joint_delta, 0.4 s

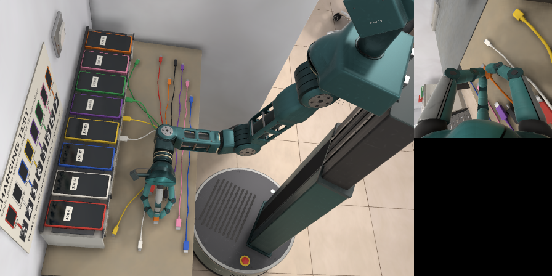R joints -27 12 84 97 -85 95, 320 382 50, -32 78 -53, 20 -49 -85, 7, tips 0 -4 146, 13 8 151, -14 8 151. Torso joints 663. Base. Camera 205 733 1228, 7 -49 -87, -89 -41 17

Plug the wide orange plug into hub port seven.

R592411720475609606493t500500500i484491491m516491491 B500500500
